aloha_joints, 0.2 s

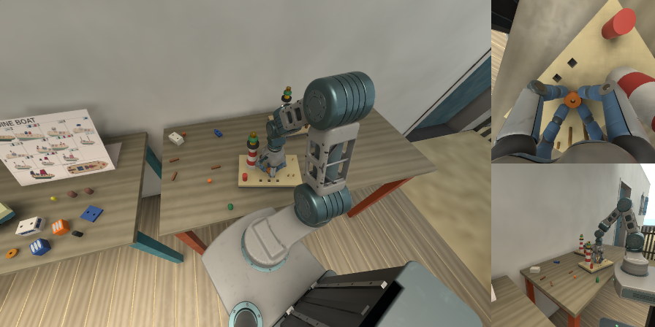R joints 95 -79 14 135 0 32 19, 310 -242 59, -1 0 -100, 82 -58 -1, 31, tips 0 -26 157, 25 0 156, 0 24 156, -25 0 156. Torso joints 590. Base. Head -35 54. Camera 0 121 753, 48 -34 -81, -58 -82 0
[1.665, -1.382, 0.249, 2.349, -0.002, 0.551, 0.335, 0.19, 0.000, -0.026, 0.157, 0.025, 0.000, 0.156, 0.000, 0.024, 0.156, -0.025, 0.000, 0.156, 0.590, 0.000, 0.000, 0.000, -0.616, 0.948]

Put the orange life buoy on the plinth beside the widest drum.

[1.663, -1.380, 0.266, 2.352, -0.002, 0.530, 0.334, 0.18, 0.000, -0.025, 0.156, 0.023, -0.001, 0.155, 0.000, 0.023, 0.156, -0.023, -0.001, 0.155, 0.590, 0.000, 0.000, 0.000, -0.615, 0.948]
